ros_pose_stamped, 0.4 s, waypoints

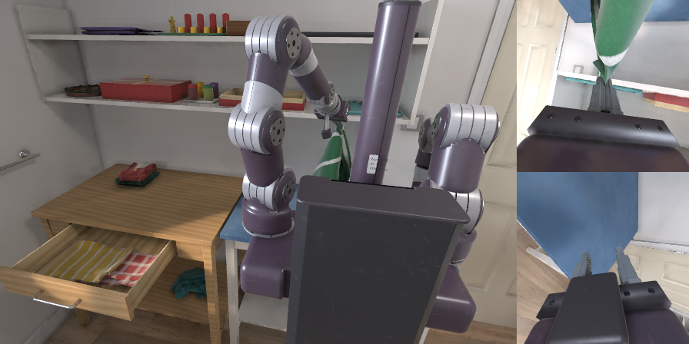R 416 -240 911, 79 -12 -61, 60 -8 79, 47. L 457 22 1290, 78 -33 -53, 37 93 -4, 3. Base. Camera -528 87 1537, 89 19 -42, 22 -98 1
right_pose: {position: {x: 0.4163, y: -0.2403, z: 0.9111}, orientation: {x: 0.677, y: 0.588, z: 0.288, w: 0.336}}
right_gripper: {position: 0.0466}
left_pose: {position: {x: 0.4565, y: 0.0224, z: 1.2896}, orientation: {x: 0.155, y: 0.861, z: -0.106, w: 0.472}}
left_gripper: {position: 0.0028}
base: {forward: 0.0000, left: 0.0000, turn_left: 0.000}

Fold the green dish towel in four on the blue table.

right_pose: {position: {x: 0.4162, y: -0.2403, z: 0.9111}, orientation: {x: 0.677, y: 0.588, z: 0.288, w: 0.336}}
left_pose: {position: {x: 0.4426, y: 0.0215, z: 1.3621}, orientation: {x: 0.158, y: 0.821, z: -0.120, w: 0.536}}
left_gripper: {position: 0.0000}
